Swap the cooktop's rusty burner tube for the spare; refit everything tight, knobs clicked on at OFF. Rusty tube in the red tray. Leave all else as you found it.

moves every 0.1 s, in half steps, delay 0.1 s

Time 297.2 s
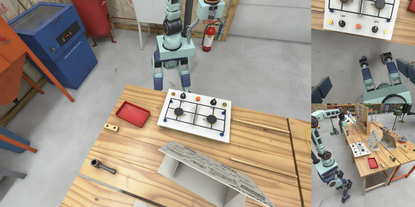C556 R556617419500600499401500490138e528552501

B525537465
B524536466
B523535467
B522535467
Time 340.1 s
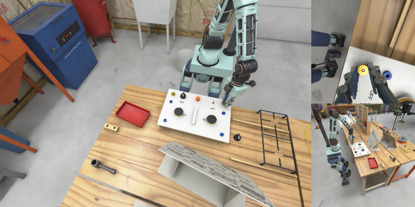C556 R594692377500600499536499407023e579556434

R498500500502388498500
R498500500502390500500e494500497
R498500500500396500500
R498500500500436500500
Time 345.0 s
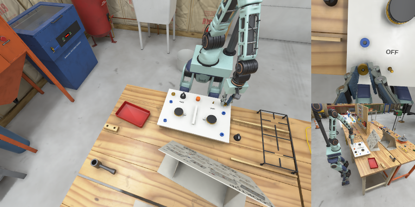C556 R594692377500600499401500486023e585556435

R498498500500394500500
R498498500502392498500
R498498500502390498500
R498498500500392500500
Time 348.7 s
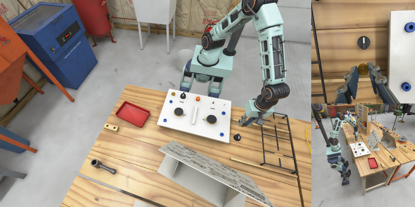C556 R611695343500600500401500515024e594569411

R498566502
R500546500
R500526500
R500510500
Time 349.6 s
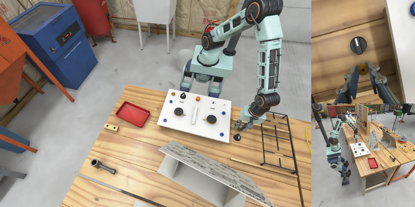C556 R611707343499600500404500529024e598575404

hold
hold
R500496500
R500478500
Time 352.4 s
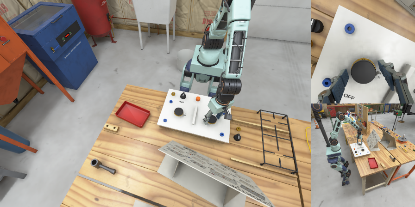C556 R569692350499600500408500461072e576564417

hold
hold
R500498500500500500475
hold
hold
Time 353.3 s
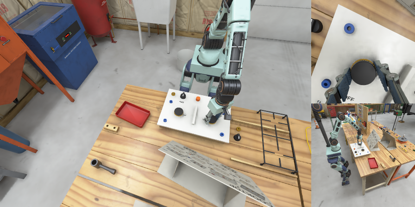C556 R569693350499600500408499461054e576565416

hold
R500494500
R500486500
R500472500
R500460496500502500500
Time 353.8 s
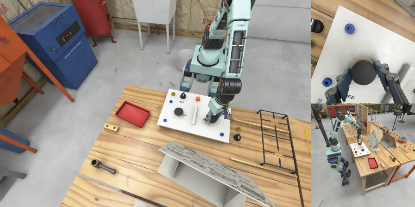C556 R569691350499600500408499461054e576564417

R500456476500514500500
R498462450500528500500
R499478420500534500500
R499492398500536500500
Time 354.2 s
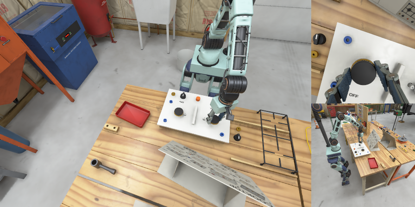C556 R569682342500600500403500474054e576564418

R498500387500536500500e513556419
R500504390498536500500
R500516402496538502500
R499536422496538502500
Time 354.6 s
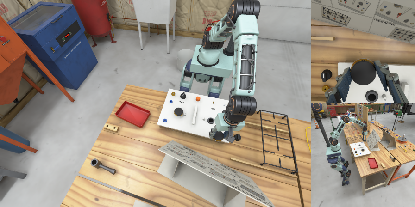C556 R569683317500600501400500506054e579580397

R498566452496536502500
R498588480498534502500
R500588496498522500500
R500574502
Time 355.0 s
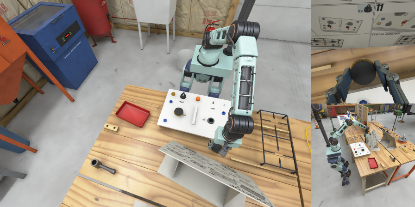C556 R569698310499600501404499528054e580589389

R498548502
R500524502
R500510502
R500502500
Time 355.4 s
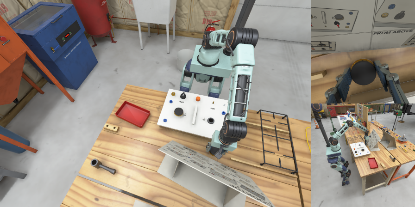C556 R568707310500600500404500529054e579593386

hold
hold
R500502500500500500518
hold
hold
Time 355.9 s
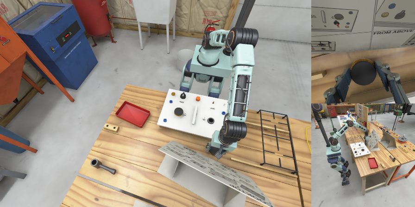C556 R568708310500600500404500529062e579594386

R500500500
R500490500
R500474500
R500460500
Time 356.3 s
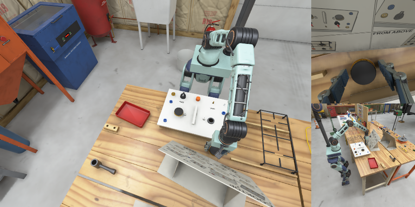C556 R568706310500600500404500529072e579593386

R500458500
R500448500500500500470
R500432502
R498426518
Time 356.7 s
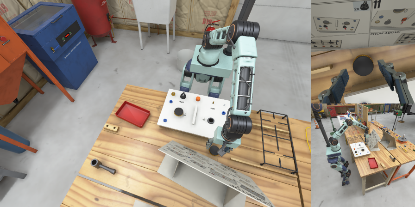C556 R568695310500600500404500529068e579589389

R492432545
R488452573
R484478589
R482496597
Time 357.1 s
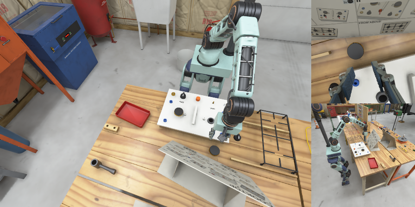C556 R567683322500600499404500529042e579577399

R481500601
R483500603
R485498601
R485500601
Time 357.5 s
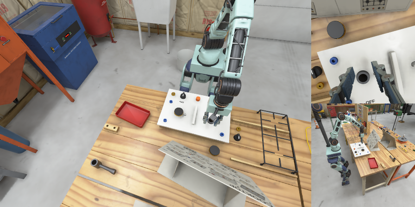C556 R563683344500600499404500529042e578565415

R483500601
R483498599
R483498599
R484500597
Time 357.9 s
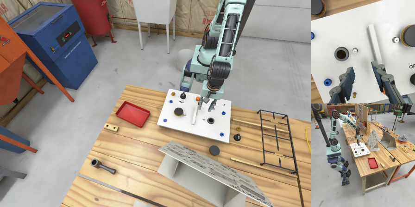C556 R559682366499600499404500529042e577558431

R484500595
R487500579
R493500558
R495500532
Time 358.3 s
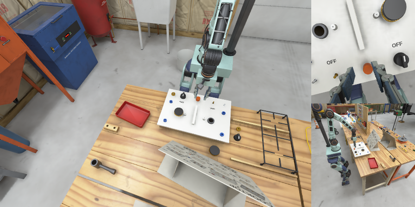C556 R556682385499600499404500529042e577553447

R497500512
hold
hold
hold
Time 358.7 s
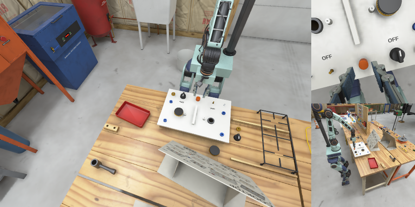C556 R556682388499600500404499529042e577553450

hold
R500514500500500498500
R500530500
R498538502
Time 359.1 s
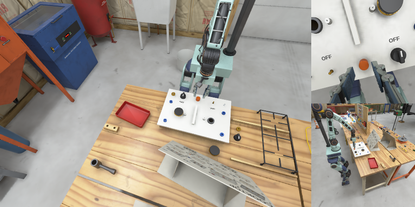C556 R556684388500600500404500529042e577553449

R500536502
R500530502
R500520500
hold
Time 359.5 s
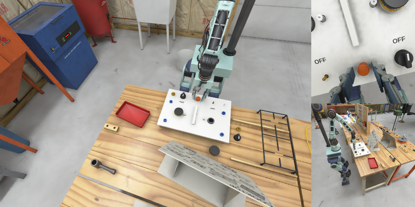C556 R556692388500600500404500529042e576554442

hold
R500500500500500500470
hold
hold
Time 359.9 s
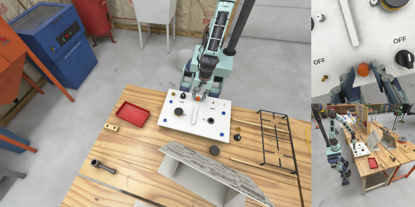C556 R556692388500600500404500529038e576555441

hold
hold
hold
hold
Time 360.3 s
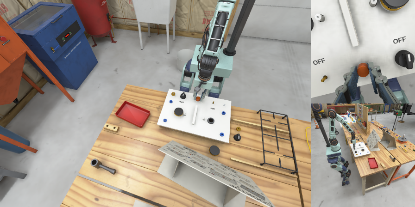C556 R555692388500600500404500529025e576555441

hold
R500492498
R500486498
R500482500
R500482500
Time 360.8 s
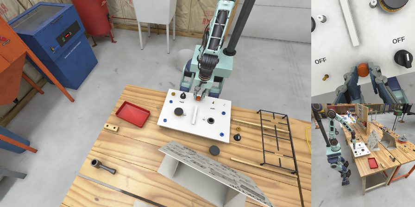C556 R555690388500600500404500529025e576554442

R500474498
R502464496500500500507
R516458477
R532462453
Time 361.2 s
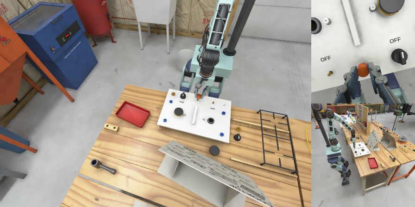C556 R556684387500600500404500529025e577553447

R544478430
R553494416500500500500
R558500411
R560500407
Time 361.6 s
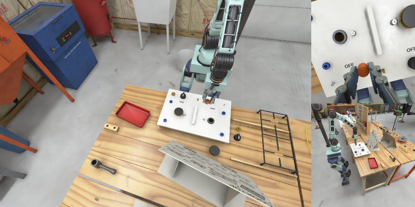C556 R566680371500600501404499529025e578555441

R560500409
R560502411
R558500409e528530436
R558500409498500500500
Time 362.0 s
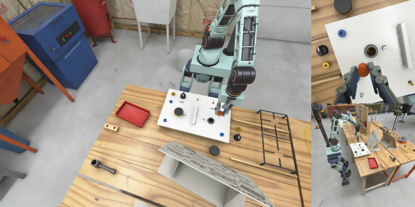C556 R580680351500600501404500529025e582560426

R560500409
R560500411
R560500409
R558506411
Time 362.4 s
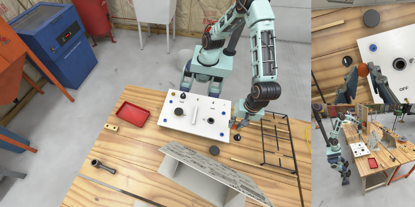C556 R593679331500600501404500529025e588568411

R551526420
R542550435
R523578462
R507594487
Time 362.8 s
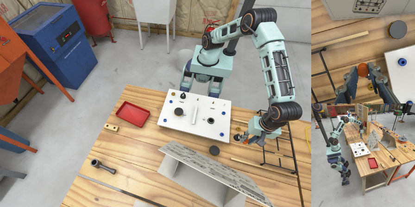C556 R603687315500600501404500529025e593582396

R500590500
R498576502
R498548502
R498526502
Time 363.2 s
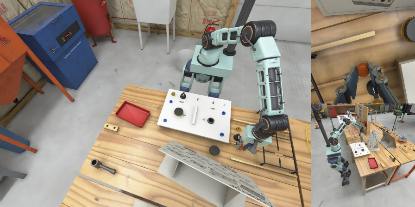C556 R604706314500600501404500529025e595590390

R498510502
hold
R498504500500500502500
hold
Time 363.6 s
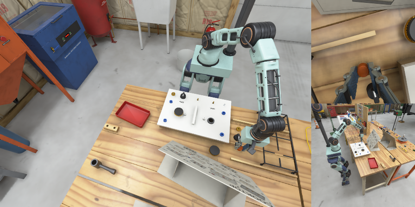C556 R604707314501600500404501529025e594591389

hold
R498502500
R498502500500500500516
hold
hold
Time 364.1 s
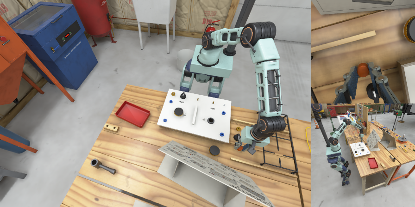C556 R604707314500600500404500529029e595591389

hold
R500494500
R500470500
R500442500500500500488
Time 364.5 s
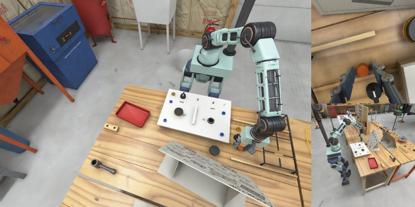C556 R604706314500600500404500529041e595591389

R500416502
R495408506
R478418526
R455440550
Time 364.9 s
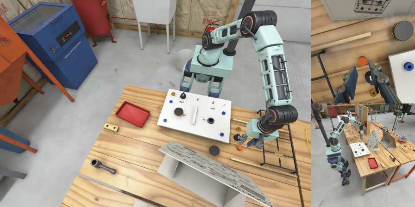C556 R603688315500600499404500529030e594583395

R438466569
R431488576
R431496580
R431496580
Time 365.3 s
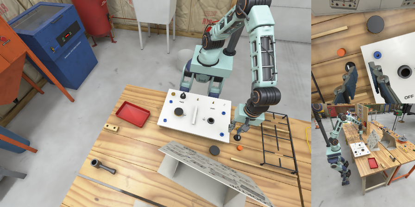C556 R589682331500600499404500529030e588571407

R431496580
R431498578
R429496580
R429496580
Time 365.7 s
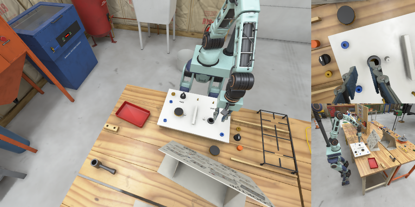C556 R574681349500600499404500529030e581562420

R429496580
R431496580
R431496580502500500500
R431498578
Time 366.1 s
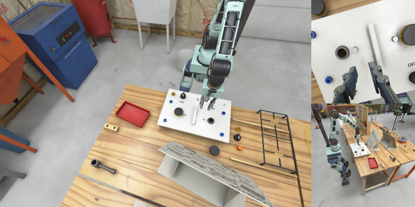C556 R558680367500600499404500529030e577557433

R431498578
R429496580502500500500
R431496578
R438498571
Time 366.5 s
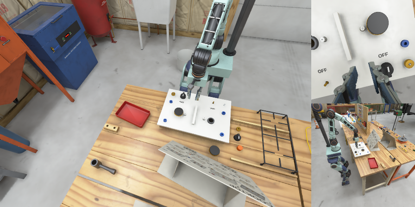C556 R543680384500600499404500529030e574554444

R453498554
R467498537
R482498519
hold
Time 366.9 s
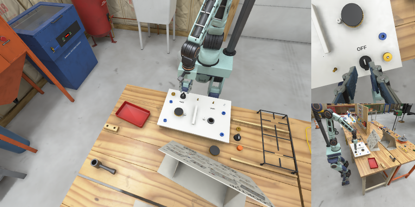C556 R533679395500600499404500529030e574553450

hold
hold
R500516500
R498532500
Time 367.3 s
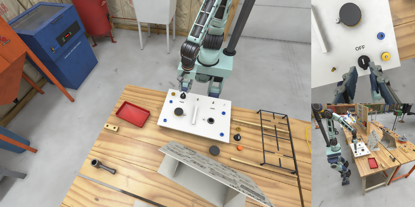C556 R533679395500600500404500529030e573553450

R498538500
R498538502
R500528502
R500520500
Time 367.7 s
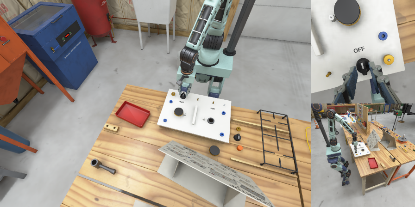C556 R532688395500600500404500529030e571554444

hold
hold
hold
R500500500500500500470
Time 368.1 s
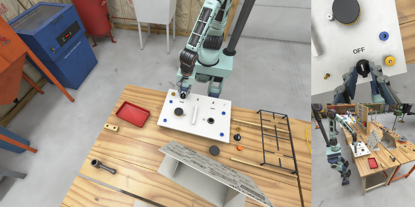C556 R532689395500600500404500529029e571555442

hold
hold
hold
hold
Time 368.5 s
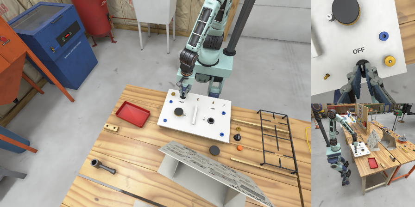C556 R532689395500600500404500529012e571555442

hold
hold
hold
R502492500
R502486500
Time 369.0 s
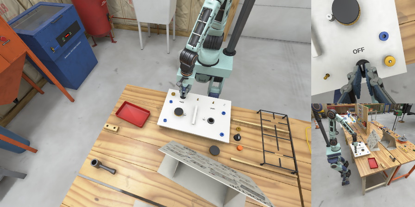C556 R532689395500600500404500529011e571555442

R500482500
R500482500
R500472500
R496462500500500500507
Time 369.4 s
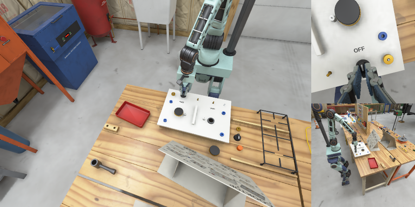C556 R533685395500600500404500529011e572554445

R478458498
R454462498
R428476498
R412494498
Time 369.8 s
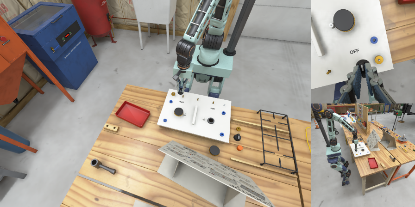C556 R526676395500600500404500529011e572554449

R406500500
R404500500
R406502500
R408508498
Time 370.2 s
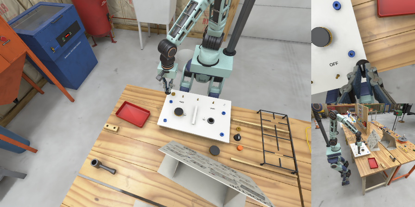C556 R505676395500600500404500529011e565556439

R424532497
R446560499
R472580500e462532453
R492586499
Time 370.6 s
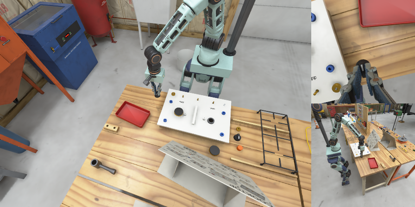C556 R490686395501600500404500529011e554563429

R502582500
R504570502
R502550502
R500526500
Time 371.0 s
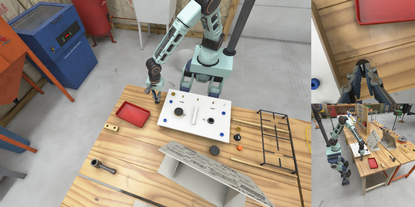C556 R490703395500600500404500529011e546569421

R502510500
hold
hold
hold
R502502500500500500518
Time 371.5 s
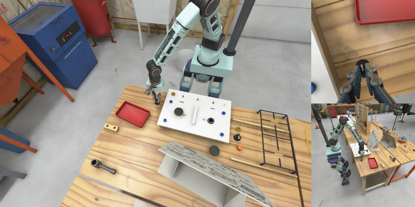C556 R489704395500600500404500529011e545570420

hold
hold
hold
R500494500
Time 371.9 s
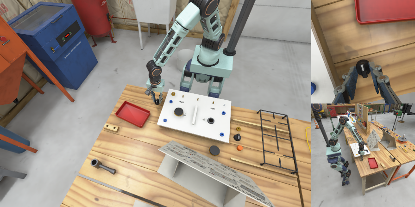C556 R490705395500600500404500529029e545570420

R500474500
R500456500500506500511
R500448500500538500500
R500450498500574500500
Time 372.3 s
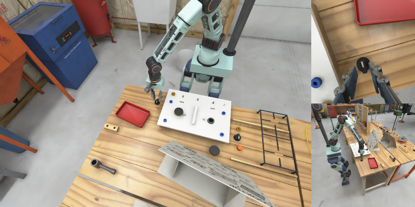C556 R490698395499600500406500534031e548568422

R502450498500592500500
R506454501500596500500
R512460501500600500500
R522470504502598498500
